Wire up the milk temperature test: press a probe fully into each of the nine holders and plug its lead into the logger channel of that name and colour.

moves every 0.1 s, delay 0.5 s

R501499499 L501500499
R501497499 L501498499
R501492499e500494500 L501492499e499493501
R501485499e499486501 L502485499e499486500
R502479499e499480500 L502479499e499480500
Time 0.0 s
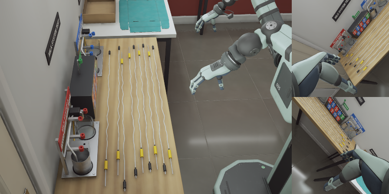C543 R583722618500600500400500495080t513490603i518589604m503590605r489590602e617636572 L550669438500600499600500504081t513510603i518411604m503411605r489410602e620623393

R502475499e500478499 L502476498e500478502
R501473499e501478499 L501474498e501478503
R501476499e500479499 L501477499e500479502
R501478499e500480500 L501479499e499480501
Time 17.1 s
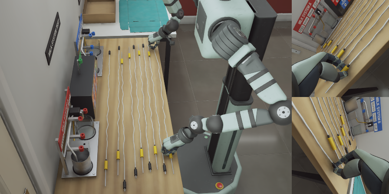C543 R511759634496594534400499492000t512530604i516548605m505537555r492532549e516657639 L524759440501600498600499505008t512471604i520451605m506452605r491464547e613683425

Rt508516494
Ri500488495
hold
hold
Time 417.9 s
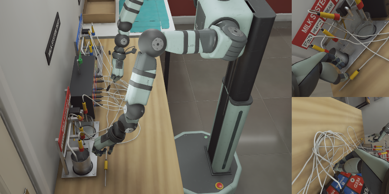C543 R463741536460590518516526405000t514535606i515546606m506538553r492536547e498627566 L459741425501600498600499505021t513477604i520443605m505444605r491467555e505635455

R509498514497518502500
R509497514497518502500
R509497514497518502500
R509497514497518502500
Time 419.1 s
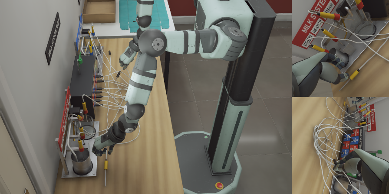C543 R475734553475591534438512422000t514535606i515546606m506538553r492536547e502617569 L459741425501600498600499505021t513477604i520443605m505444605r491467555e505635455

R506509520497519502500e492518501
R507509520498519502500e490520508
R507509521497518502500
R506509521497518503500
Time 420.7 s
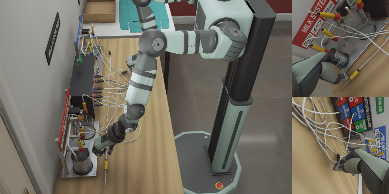C543 R483755572497594535400499494000t514535606i515546606m506538553r492536547e495647565 L459741425501600498600499505021t513477604i520443605m505444605r491467555e505635455

hold
R504498501499496500500
R508496501500491500500
R511494502500486500500
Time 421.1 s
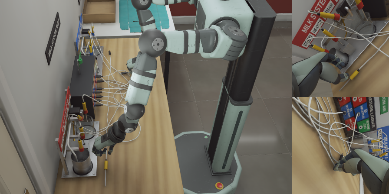C543 R483758571497594535400499493000t514535606i515546606m506538553r492536547e495650564 L459741425501600498600499505021t513477604i520443605m505444605r491467555e504635455

R512493501500484500500
R512494501500483500500
R513497501500482500500
R513500501500482499500e500492502
R513501501500483499500e502491495
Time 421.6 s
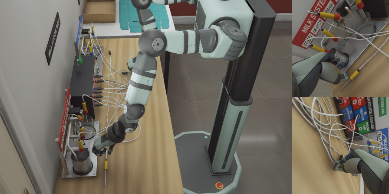C543 R485757571495594534401499487000t514535606i515546606m506538553r492536547e495650564 L459741425501600498600499505021t513477604i520443605m505444605r491467555e504635455

R511500501500485500500e508495477
R510500500500487500500e513500463
R509501499500489499500e513506467
R509502498499490499500e508512482
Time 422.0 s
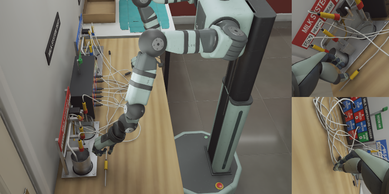C543 R489755571486594531407499462000t514535606i515546606m506538553r492536547e495647564 L459741425501600498600499505021t513477604i520443605m505444605r491467555e504635455

R509503499499491499500e502518495
R506502500499492500500e499522501
R506501499499492500500e500526504
R506501499498492500500e499531507
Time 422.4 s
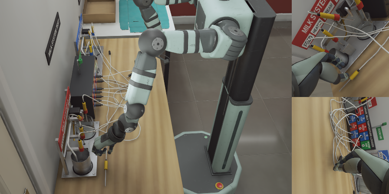C543 R493755572480594528418500443000t514535606i515546606m506538553r492536547e497645557 L459741425501600498600499505021t513477604i520443605m505444605r491467555e504635455

R507501499498491500500e497530515
R509503503500491500500e489517541
R508503504500492501500e482503564
R505502502499493501500e488498553
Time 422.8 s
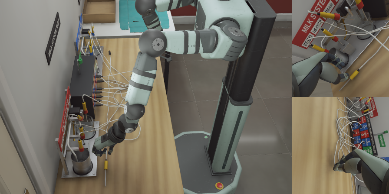C543 R496756572477594526426500433000t514535606i515546606m506538553r492536547e499652553 L459741425501600498600499505021t513477604i520443605m505444605r491467555e504635455

R504501500499494501500e496501526
hold
hold
hold
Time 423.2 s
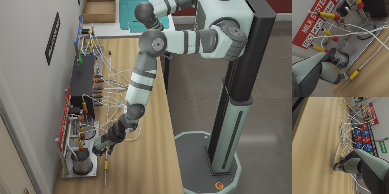C543 R498757572475594523434501425000t514535606i515546606m506538553r492536547e497663561 L459741425501600498600499505021t513477604i520443605m505444605r491467555e504635455

hold
hold
R500492502e498489506
R499484500500499500500e497479512
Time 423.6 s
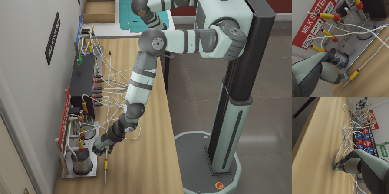C543 R499758572472594520440499420000t514535606i515546606m506538553r492536547e494664576 L459741425501600498600499505021t513477604i520443605m505444605r491467555e505635455

R498477498500496500500e497469517
R499473496500493500500e496463519
R502473493500488500500e499463520
R504475492500485500500e502464518
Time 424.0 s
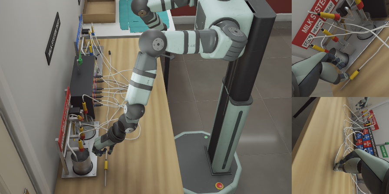C543 R499758571472594520440499420000t514535606i515546606m506538553r492536547e494663576 L459741425501600498600499505021t513477604i520443605m505444605r491467555e505635455

R504481493500486500500e503471510
R504488495500490500500e502479504
R503493498500495500500
hold
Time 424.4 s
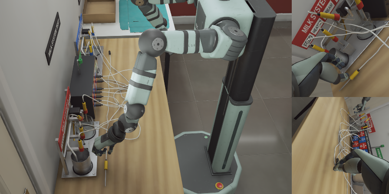C543 R498749570471594518445499416000t514535606i515546606m506538553r492536547e492652583 L459741425501600498600499505021t513477604i520443605m505444605r491467555e504635455

hold
hold
hold
R501500500
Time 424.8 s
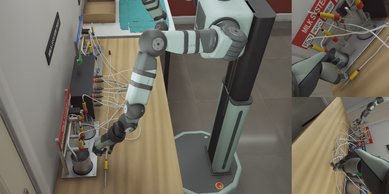C543 R499741566468594512462499407000t514535606i515546606m506538553r492536547e493640589 L459741425501600498600499505021t513477604i520443605m505444605r491467555e505635455

hold
R501500500
hold
hold
R496497498
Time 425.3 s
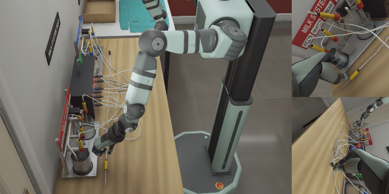C543 R499740566468594512463499407000t514535606i515546606m506538553r492536547e493639590 L459741425501600498600499505021t513477604i520443605m505444605r491467555e504635455

R490494494
R485490492
R482486491
R482481491
R485477492
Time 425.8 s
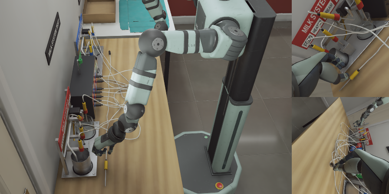C543 R499740566468594512463499407000t514535606i515546606m506538553r492536547e493639589 L459741425501600498600499505021t513477604i520443605m505444605r491467555e504635455

R490479494
R494484497
R498492500
R500497501
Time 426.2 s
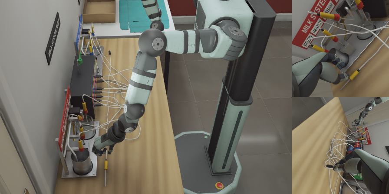C543 R492737563468594512464499407000t514535606i515546606m506538553r492536547e495630580 L459741425501600498600499505021t513477604i520443605m505444605r491467555e504635455

hold
hold
R502500500500499500500
R503500493500498500500
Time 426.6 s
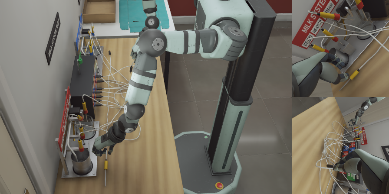C543 R487729559468594512463499407000t514535606i515546606m506538553r492536547e500619573 L459741425501600498600499505021t513477604i520443605m505444605r491467555e504635455

R505500485500496500500e503498489
R506499477500494500500e505494493
R507499471500493500500e505492497
R507499469500493500500e505493497
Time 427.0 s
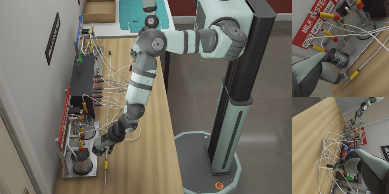C543 R487728560468594512464499407000t514535606i515546606m506538553r492536547e500618572 L459741425501600498600499505021t513477604i520443605m505444605r491467555e504635455

R507499470500493500500e505495493
R506500477500494500500e503497496
R505500484500496500500e500499502
R503499493
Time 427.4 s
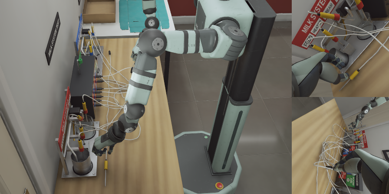C543 R488728553467594510469499405000t514535606i515546606m506538553r492536547e502617570 L459741425501600498600499505021t513477604i520443605m505444605r491467555e504635455

R501499499
hold
hold
hold
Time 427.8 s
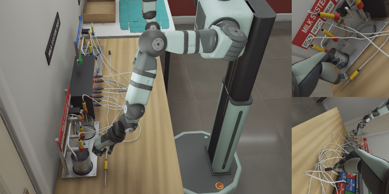C543 R491728541466594507479500402000t514535606i515546606m506538553r492536547e504615568 L459741425501600498600499505021t513477604i520443605m505444605r491467555e505635455

hold
hold
R512506506500497500500
R523513511500495500500
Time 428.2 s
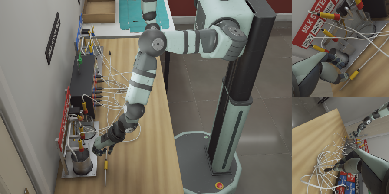C543 R491728539466594506480499402000t514535606i515546606m506538553r492536547e503614568 L459741425501600498600499505021t513477604i520443605m505444605r491467555e504635455

R532519518499493500500
R534521526499492500500
R525517537500494500500
R513511546
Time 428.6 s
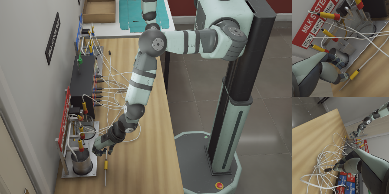C543 R491728538466594506480499402000t514535606i515546606m506538553r492536547e503614568 L459741425501600498600499505021t513477604i520443605m505444605r491467555e504635455

R502507547500502501500
R494506544500508500500
R487505534500513500500
R482504523500517500500
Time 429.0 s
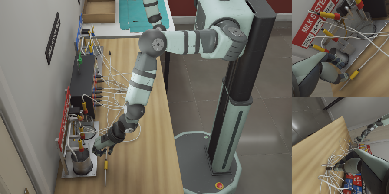C543 R503735545466594502490499401000t514535606i515546606m506538553r492536547e496628581 L459741425501600498600499505021t513477604i520443605m505444605r491467555e504635455

R481504517500519500500
R482505514500519500500
R485506511500519501500
R489507508500519501500
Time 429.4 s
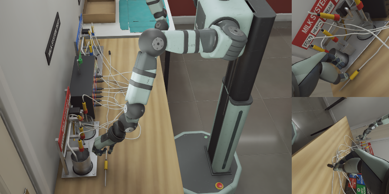C543 R504739564466594504486499401000t514535606i515546606m506538553r492536547e496635603 L459741425501600498600499505021t513477604i520443605m505444605r491467555e505635455

R494508502500519500500
R498510496500518500500
R500514490501516500500
R501517485501513500500
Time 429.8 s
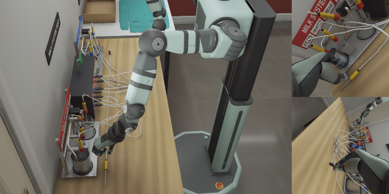C543 R496741573469594512461499408000t514535606i515546606m506538553r492536547e497636607 L459741425501600498600499505021t513477604i520443605m505444605r491467555e505635455

R502518482500507501500
R503518483
R503517488
R502514493
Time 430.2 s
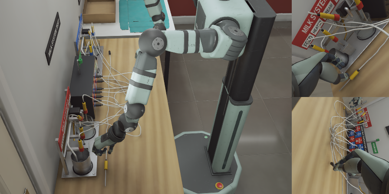C543 R493745574473594521437499423000t514535606i515546606m506538553r492536547e496641605 L459741425501600498600499505021t513477604i520443605m505444605r491467555e504635455

R502510496
R502507498
hold
hold
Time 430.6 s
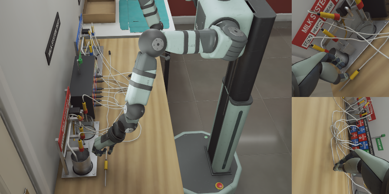C543 R493753567475594525428499431000t514535606i515546606m506538553r492536547e493648595 L459741425501600498600499505021t513477604i520443605m505444605r491467555e504635455

hold
R505500503500497500500
R508500505500494500500
R511500506500490500500
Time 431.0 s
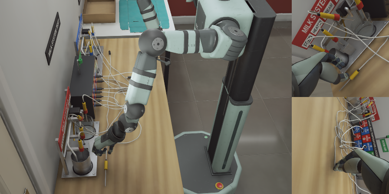C543 R493758565475594524428499431000t514535606i515546606m506538553r492536547e493652594 L459741425501600498600499505021t513477604i520443605m505444605r491467555e504635455

R513499507499488500500
R512499507499489500500
R510499506500492500500e502510499
R506499504500495501500e501507498
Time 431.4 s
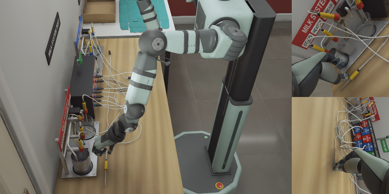C543 R494758565475594524429499430000t514535606i515546606m506538553r492536547e493653593 L459741425501600498600499505021t513477604i520443605m505444605r491467555e505635455

Re500502500
hold
R502500501
hold
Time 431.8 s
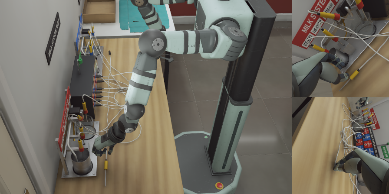C543 R498758567473594520440499420000t514535606i515546606m506538553r492536547e492658587 L459741425501600498600499505021t513477604i520443605m505444605r491467555e505635455

hold
hold
Rt500512496i501487495m500499502r500500502
Rt499498498i499500498m500500505r500499504
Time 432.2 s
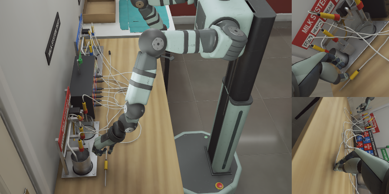C543 R499758568471594519444499417000t514535606i515546606m506538553r492536547e493659587 L459741425501600498600499505021t513477604i520443605m505444605r491467555e504635455

Rt499488499i498509499m500498507r500499506
Rt499486498i498509498m500499507r500500506
Rt499486499i498510499m500500505r500499505
Rt499494500i499505500m500500502
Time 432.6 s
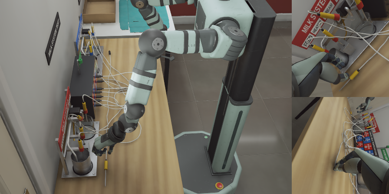C543 R499758568471594519444499417000t514535606i515546606m506538553r492536547e493660587 L459741425501600498600499505021t513477604i520443605m505444605r491467555e504635455

Ri500501500m500500501
hold
Rt500501500i500499500
hold
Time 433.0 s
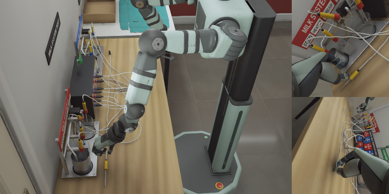C543 R499758568471594519444499417003t513528605i513552605m506536560r492535552e493660587 L459741425501600498600499505021t513477604i520443605m505444605r491467555e504635455

hold
R501498501
R501491501
R501483501500498500500e498482505
R497478500500493500500e499471510
R493477500500488500500e500464506
R490481501500484500500e501467497
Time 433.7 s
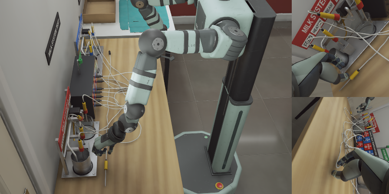C543 R499758568471594519444499417011t512522604i513556605m506536562r492534555e493660587 L459741425501600498600499505021t513477604i520443605m505444605r491467555e504635455

R489486501500482500500
R488489500500482500500
R488490500501483500500
R490490501501485499500
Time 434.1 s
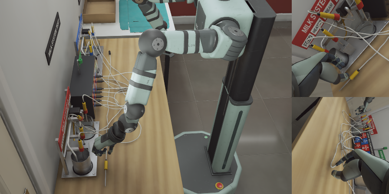C543 R498752568470594517448499415011t512522604i513556605m506536562r492534555e492653590 L459741425501600498600499505021t513477604i520443605m505444605r491467555e505635455

R492492501500487499500
R494494501500490500500
R497496500500494500500
R499498500500497500500
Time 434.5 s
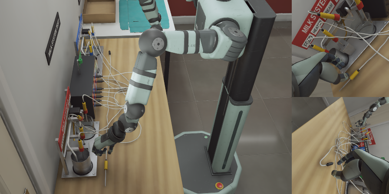C543 R493746567467594509471499404011t512522604i513556605m506536562r492534555e493641588 L459741425501600498600499505021t513477604i520443605m505444605r491467555e505635455

hold
hold
R501499501
hold
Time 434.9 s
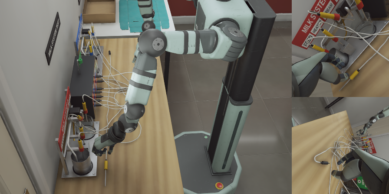C543 R489743567466594503490499400011t512522604i513556605m506536562r492534555e494635585 L459741425501600498600499505021t513477604i520443605m505444605r491467555e505635455

R501499500500496501500
R501499499500491500500
R501499498500487500500
R501499498500485500500
R501499498500484500500
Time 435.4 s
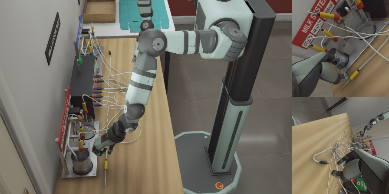C543 R488742567466594502493499400011t512522604i513556605m506536562r492534555e494634585 L459741425501600498600499505021t513477604i520443605m505444605r491467555e505635455

R501499498500483500500
R501499498500483500500
R501499498500484500500
R501500498500484500500
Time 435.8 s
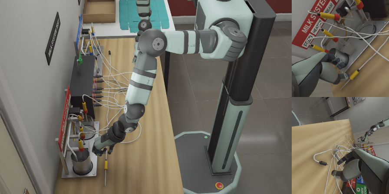C543 R488742566466594497507499400011t512522604i513556605m506536562r492534555e494634584 L459741425501600498600499505021t513477604i520443605m505444605r491467555e505635455

R501500498500484500500
R501500498500485500500
R501500498501488500500
R501500499501491500500
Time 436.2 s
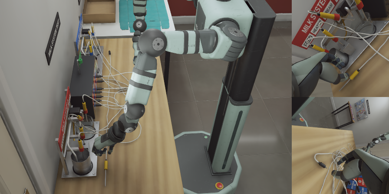C543 R488742565468594488532499405011t512522604i513556605m506536562r492534555e494634582 L459741425501600498600499505021t513477604i520443605m505444605r491467555e505635455

R501500500500494500500
hold
hold
hold
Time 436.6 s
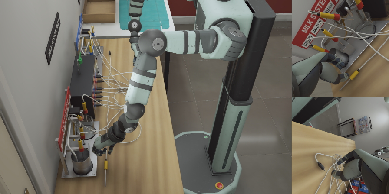C543 R488742563471594481553499415011t512522604i513556605m506536562r492534555e494635580 L459741425501600498600499505021t513477604i520443605m505444605r491467555e505635455

R501513500500499500500
R502527499
R502534499500499500500
R502534500
R502527500500499500500
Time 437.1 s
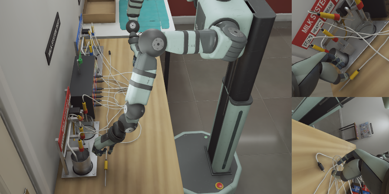C543 R488742563473594479559499419011t512522604i513556605m506536562r492534555e494636578 L459741425501600498600499505021t513477604i520443605m505444605r491467555e505635455

R502516500
R501507500
hold
Rt501504499i500497499
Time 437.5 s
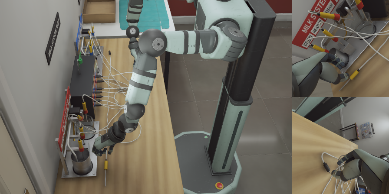C543 R488752562473594479560499420011t512522604i513556605m506536562r492534555e493644580 L459741425501600498600499505021t513477604i520443605m505444605r491467555e505635455

Rt502509498i502492498m500500498r500500498
Rt502514496i502487496m500500497
R501500501t502513497r500500497
R502499501i501493498m500500497
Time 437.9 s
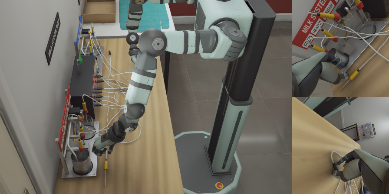C543 R489759562473594479560499420011t512522604i512556605m506536562r492534555e492652581 L459741425501600498600499505021t513477604i520443605m505444605r491467555e505635455

Rt501500501i500502501m500500497r500500498
Rt501495501i499505502r500500498
Rr500501498
R501499500t501498501i500502501m500500501r500501500
